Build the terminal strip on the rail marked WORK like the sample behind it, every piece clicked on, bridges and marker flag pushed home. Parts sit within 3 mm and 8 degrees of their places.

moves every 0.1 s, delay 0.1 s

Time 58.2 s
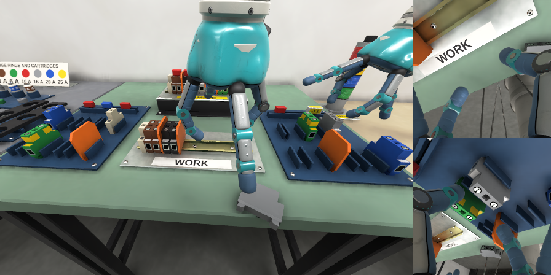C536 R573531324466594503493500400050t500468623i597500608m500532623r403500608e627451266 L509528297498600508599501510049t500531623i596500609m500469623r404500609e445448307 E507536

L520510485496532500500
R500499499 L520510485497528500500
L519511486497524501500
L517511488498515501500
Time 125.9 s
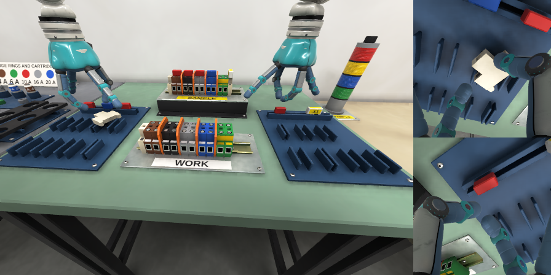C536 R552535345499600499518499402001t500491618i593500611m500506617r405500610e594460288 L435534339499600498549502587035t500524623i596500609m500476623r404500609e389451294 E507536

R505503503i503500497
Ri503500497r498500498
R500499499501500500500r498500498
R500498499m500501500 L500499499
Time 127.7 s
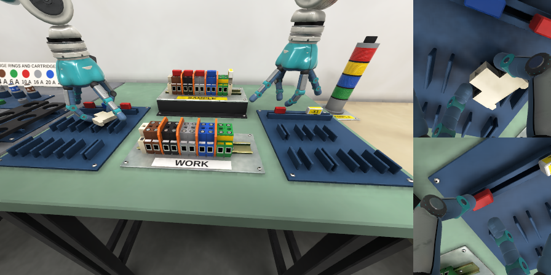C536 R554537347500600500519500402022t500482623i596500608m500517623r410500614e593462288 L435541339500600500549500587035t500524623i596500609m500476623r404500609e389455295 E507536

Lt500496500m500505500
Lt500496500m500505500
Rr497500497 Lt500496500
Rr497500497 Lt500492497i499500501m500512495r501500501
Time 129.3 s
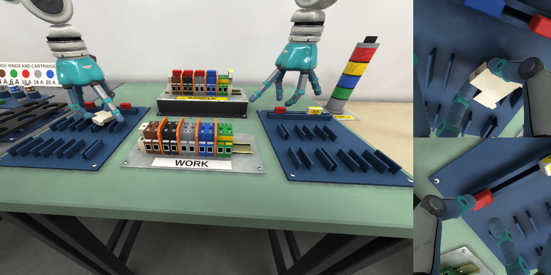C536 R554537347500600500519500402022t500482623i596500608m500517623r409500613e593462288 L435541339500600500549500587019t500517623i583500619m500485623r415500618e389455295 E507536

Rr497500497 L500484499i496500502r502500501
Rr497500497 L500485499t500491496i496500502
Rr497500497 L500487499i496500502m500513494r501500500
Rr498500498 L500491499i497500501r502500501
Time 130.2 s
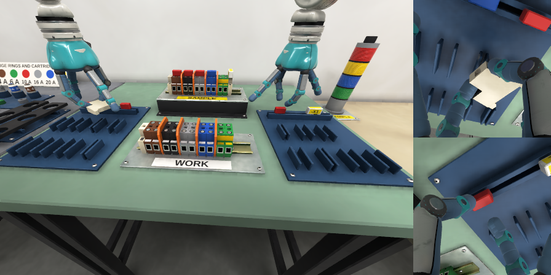C536 R554537347500600500519500402022t500482623i596500608m500517623r408500613e593462288 L435534339500600500549500587019t500517623i575500622m500484623r421500621e388451293 E507536

L509490492r502500501
L520488484500497500500r503500501
L529488477500496500500
L535490473500495500500
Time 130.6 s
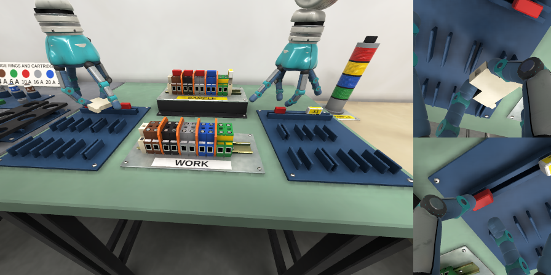C536 R554537347500600500519500402022t500482623i596500608m500517623r410500614e593462288 L440531336500600500547500588019t500517623i575500622m500484623r423500621e389449294 E507536

L539492470500493500500
L541494469500492500500
L540496469500492500500
L540497469499491499500e528495513
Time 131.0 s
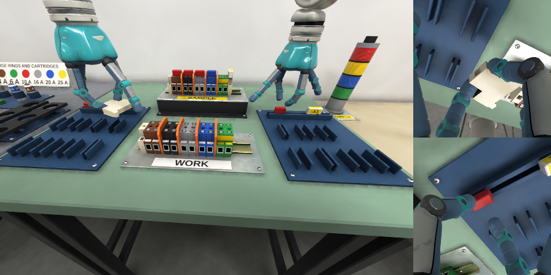C536 R554537347500600500519500402022t500482623i596500608m500517623r410500614e593462288 L456528324499600500538500592019t500517623i575500622m500484623r424500622e395446297 E507536

L541499468499491499500
L540501468500491500500
L540503468500491500500
L540505469500491500500
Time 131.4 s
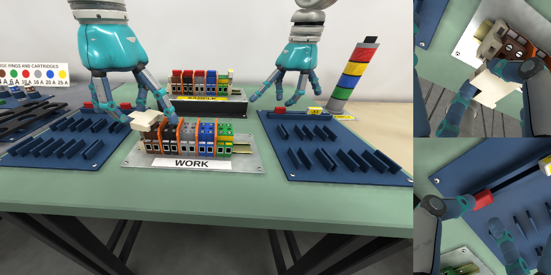C536 R554537347500600500519500402022t500482623i596500608m500517623r410500614e593462288 L473528310500600500526500597019t500517623i575500622m500484623r424500622e408444303 E507536

L540507469500491500500
L539511470500492500500
L536516472500493499500e545510506
L530522476500495499500
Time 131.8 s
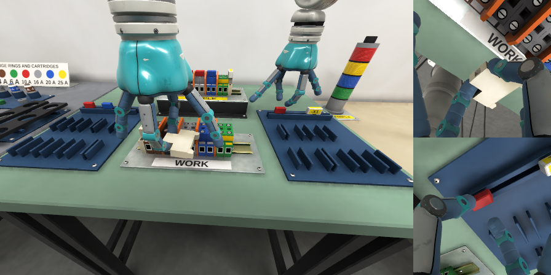C536 R554537347500600500519500402022t500482623i596500608m500517623r410500614e593462288 L491532297499600500513500599019t500517623i575500622m500484623r424500622e427447308 E507536

L522524482500496500500
L512520489
L505515495
L501512499
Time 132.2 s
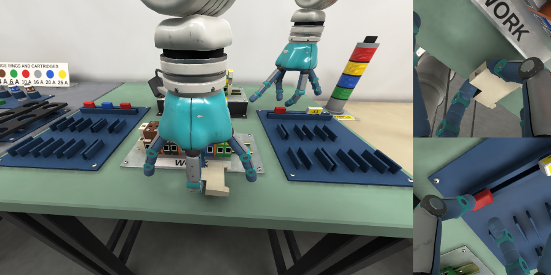C536 R554537347500600500519500402022t500482623i596500608m500517623r410500614e593462288 L501542289500600500507500600019t500517623i575500622m500484623r424500622e441453309 E507536

L500510499
L499507499
L499504500t500494497m500508496
L500501500t500498499m500503499
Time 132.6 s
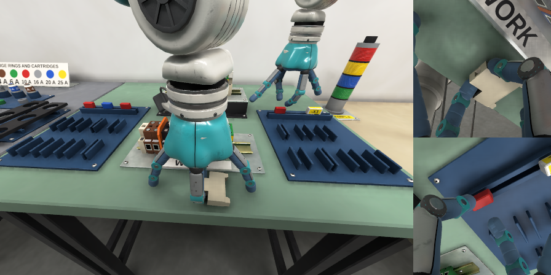C536 R554537347500600500519500402022t500482623i596500608m500517623r410500614e593462288 L501547289500600500507500600019t500517623i575500622m500484623r424500622e442457309 E507536

L500500499t500501500m500499500
Lt500502500m500498500
hold
Lt500501500
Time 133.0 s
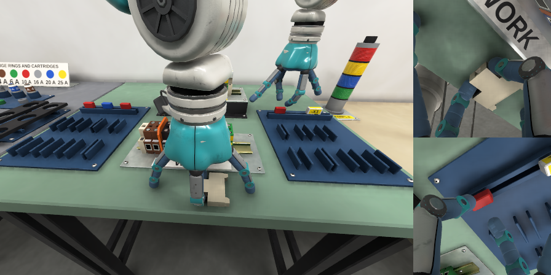C536 R554537347500600500519500402022t500482623i596500608m500517623r410500614e593462288 L501548289500600500507500600023t500519623i575500622m500482623r424500622e442458309 E507536

hold
Li501500499m500499500r499500499
L500498499i510500495r490500495
L501496499i514500492r486500492
L501494499i513500493
L502492499i510500493r489500493
L503491499i508500494r492500494
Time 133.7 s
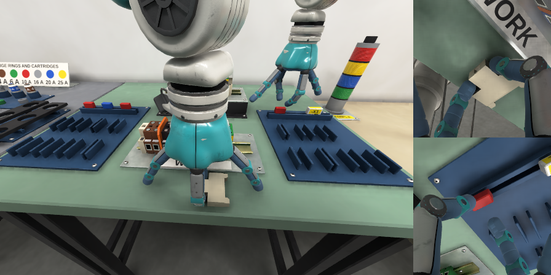C536 R554537347500600500519500402022t500482623i596500608m500517623r410500614e593462288 L501547289500600500507500600025t500519623i587500616m500481623r413500616e442457309 E507536

L505491499i507500495r493500495
L506490499
L506490499
L507491499
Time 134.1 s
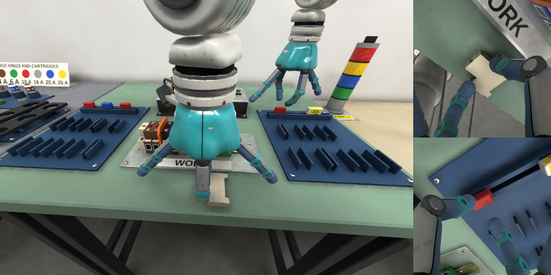C536 R554537347500600500519500402022t500482623i596500608m500517623r410500614e593462288 L503543289500600500507500600025t500519623i596500609m500481623r405500609e443455309 E507536

L508493499i501500499
L509494498i502500498
L509494498
L509495499500500501500
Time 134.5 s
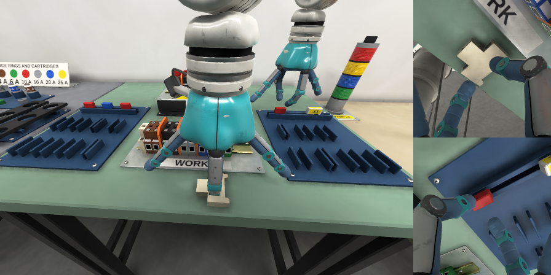C536 R554537347500600500519500402022t500482623i596500608m500517623r410500614e593462288 L507540289500600500507500600025t500519623i595500610m500481623r404500609e446454308 E507536

L511497499500500507500
L512498499501500513500
L513499498502500515500
L512499498501500516500
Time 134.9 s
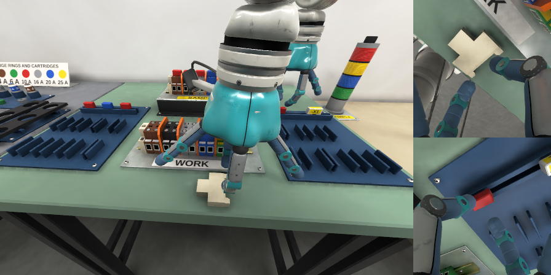C536 R554537347500600500519500402022t500482623i596500608m500517623r410500614e593462288 L511539289490599501507500600025t500519623i595500610m500481623r404500609e455454306 E507536

L511499498501500515500
L510499498501500513500
L507499498501500508500
L503499499
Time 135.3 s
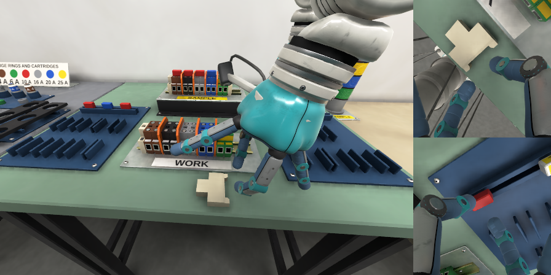C536 R554537347500600500519500402022t500482623i596500608m500517623r410500614e593462288 L516539288468595502507500600025t500519623i595500610m500481623r404500609e470456301 E507536

L501499500
hold
hold
hold
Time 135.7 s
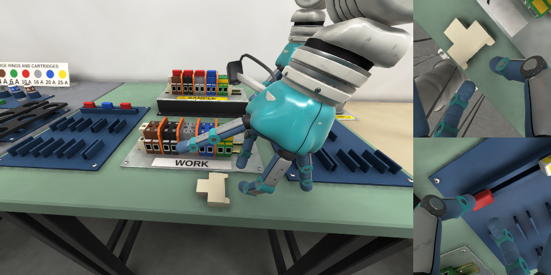C536 R554537347500600500519500402022t500482623i596500608m500517623r410500614e593462288 L517539288466594503507500600025t500519623i595500610m500481623r404500609e472456300 E507536

L481499500500500489500t500505501m500495500
L464500502499499479500
L459504502498499476500t500504500m500496500
L467508499498500480500
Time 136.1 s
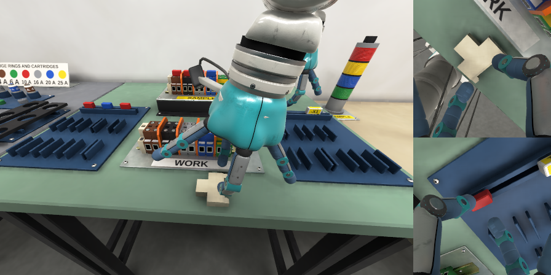C536 R554537347500600500519500402022t500482623i596500608m500517623r410500614e594462288 L507540289485599502507499600033t500523623i595500610m500477623r404500609e458453305 E507536

L482505498499500489500
hold
L499499499500500500500
hold
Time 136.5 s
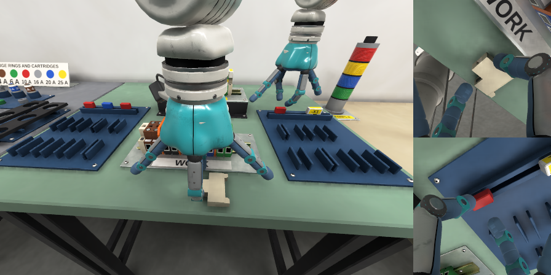C536 R554537347500600500519500402022t500482623i596500608m500517623r410500614e593462288 L501542289500600500506500600034t500524623i595500610m500476623r404500609e441454309 E507536

L500500499
L501504499
L501509499500501500500
L501510499
L500509499
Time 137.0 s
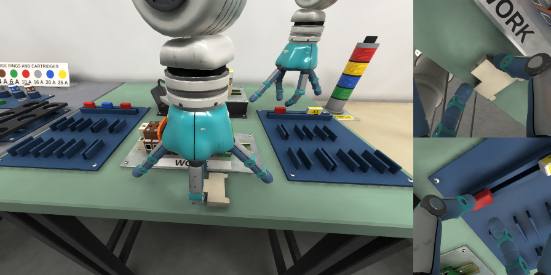C536 R554537347500600500519500402022t500482623i596500608m500517623r410500614e593462288 L501545289500600500507500600034t500524623i595500610m500476623r404500609e442455309 E507536

L500506499e503502500
L500503500
L500501500
hold
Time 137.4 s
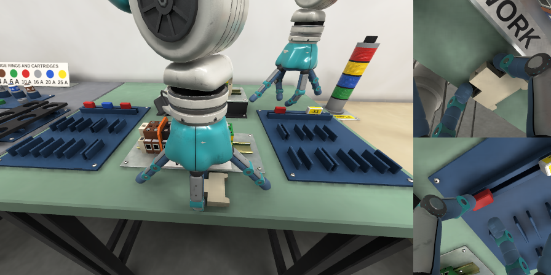C536 R554537347500600500519500402022t500482623i596500608m500517623r410500614e593462288 L501548289500600500507500600034t500524623i595500610m500476623r404500609e443457309 E507536

Lt500496500m500504500
Lm500505500
Lt500496500
Lm500503500
Lt500497499i501500499m500505498r501500501
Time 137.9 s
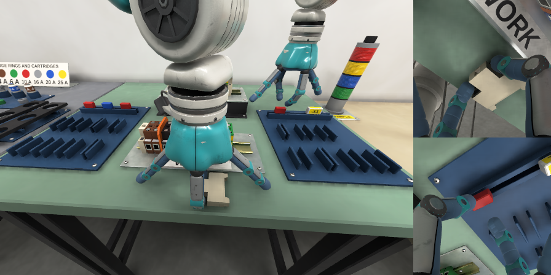C536 R554537347500600500519500402022t500482623i596500608m500517623r410500614e593462288 L501548289500600500507500600028t500520623i595500610m500479623r404500609e443457309 E507536

Lt500497499i499500501m500505498r503500503
Lt500497499i498500502r504500503
Li498500502r504500503
Li498500502
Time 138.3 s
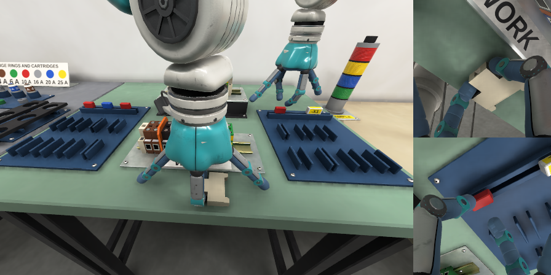C536 R554537347500600500519500402022t500482623i596500608m500517623r410500614e593462288 L501548289500600500507500600022t500518622i593500611m500483622r407500612e443457309 E507536

Lr504500503
Lr505500503
hold
Lr503500502
L500499498
L500497498
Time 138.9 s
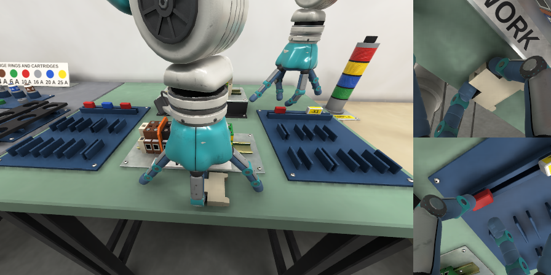C536 R554537347500600500519500402022t500482623i596500608m500517623r410500614e593462288 L501548289500600500507500600022t500518622i591500613m500483622r413500615e443457309 E507536

L501495499
L503492500
L504490499
L504489499
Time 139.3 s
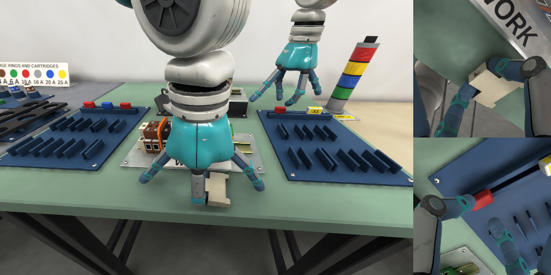C536 R554537347500600500519500402022t500482623i596500608m500517623r410500614e593462288 L502546289500600500507500600022t500518622i591500613m500483622r414500616e443456309 E507536

L505489499
L507490499
L508492498
L508493498
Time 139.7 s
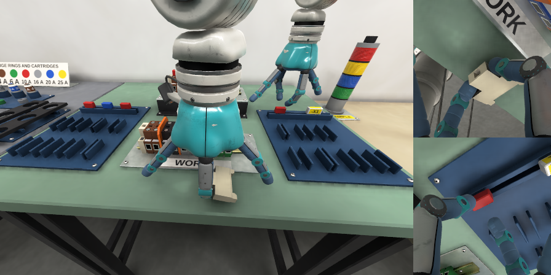C536 R554537347500600500519500402022t500482623i596500608m500517623r410500614e593462288 L504542289500600500507500600022t500518622i591500613m500483622r414500616e444454309 E507536

L508493499
L509493499
L510494499500500501500
L511497499501500506500
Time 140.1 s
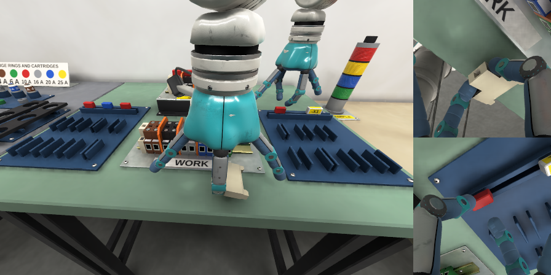C536 R554537347500600500519500402022t500482623i596500608m500517623r410500614e593462288 L508540289500600500507500600022t500518622i591500613m500483622r414500616e447453308 E507536

L511498499501500513500
L512499498501500516500
L512499498501500516500
L511499498501500515500
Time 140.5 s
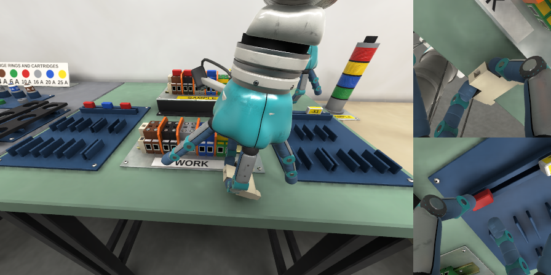C536 R554537347500600500519500402022t500482623i596500608m500517623r410500614e593462288 L512539288484599501507500600022t500518622i591500613m500483622r414500616e459453305 E507536

L510499498501500513500
L506499498501500507500
L503499498501500502500
hold
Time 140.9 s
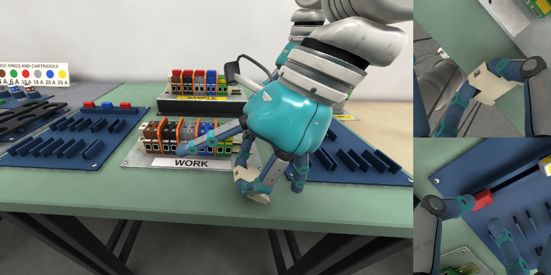C536 R554537347500600500519500402022t500482623i596500608m500517623r410500614e593462288 L516539288466594502507500600022t500518622i591500613m500483622r414500616e471456300 E507536

hold
hold
Lm500501500r499500500
Lt500499500r498500499
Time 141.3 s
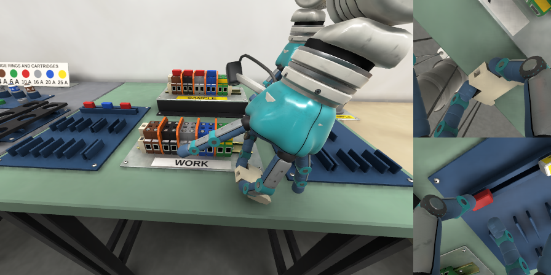C536 R554537347500600500519500402022t500482623i596500608m500517623r410500614e593462288 L516539288466594503507500600022t500518622i591500613m500483622r414500616e472456300 E507536

Li501500499m500500501
Li502500498m500501500r497500498
hold
Lr497500498
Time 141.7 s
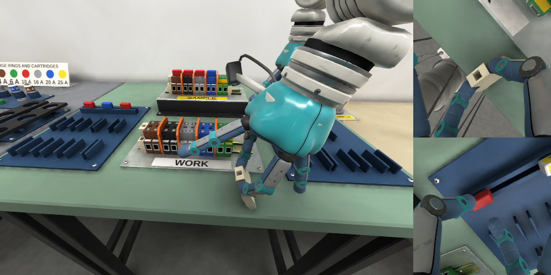C536 R554537347500600500519500402022t500482623i596500608m500517623r410500614e593462288 L516539288466594503507500600023t500518623i590500614m500482623r411500614e472456300 E507536

Li504500497r497500497
hold
Lr497500498
hold
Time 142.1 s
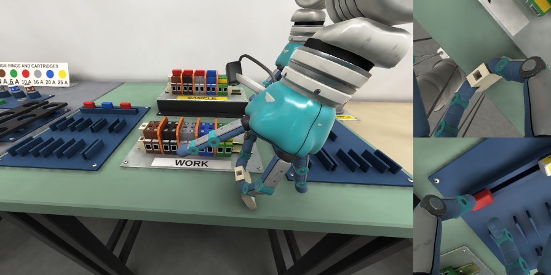C536 R554537347500600500519500402022t500482623i596500608m500517623r410500614e593462288 L516539288466594503507500600023t500518623i592500612m500482623r410500613e472456300 E507536

hold
Li501500499e497505502
Le496513504
Le495515505
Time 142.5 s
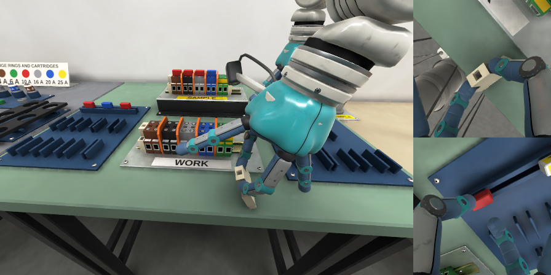C536 R554537347500600500519500402022t500482623i596500608m500517623r410500614e593462288 L516539288466594503507500600023t500518623i593500611m500482623r406500611e471456300 E507536

L502499499500500501500r501500500
L506499498500500502500
L509498498500500503500
L509498498
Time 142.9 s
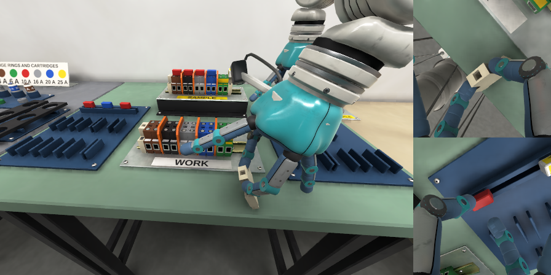C536 R554537347500600500519500402022t500482623i596500608m500517623r410500614e593462288 L518539288464593503507500600023t500518623i592500612m500482623r408500611e472460300 E507536

L508499499500500501500e508508496
L507499499e504510498
L505499499r499500500e504506498
Le502502499
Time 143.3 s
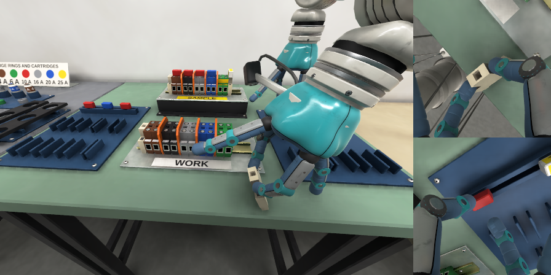C536 R554537347500600500519500402022t500482623i596500608m500517623r410500614e593462288 L521539288463593502507500600023t500518623i592500612m500482623r407500611e475464299 E507536

Lt500500501
L500499498r501500501
hold
Lt500499499
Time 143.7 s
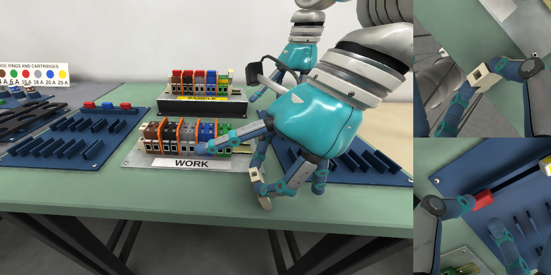C536 R554537347500600500519500402022t500482623i596500608m500517623r410500614e593462288 L522540288463593502507500600023t500518624i592500612m500482623r406500611e475464298 E507536

Lt500498499
hold
L500501500t500499500
hold
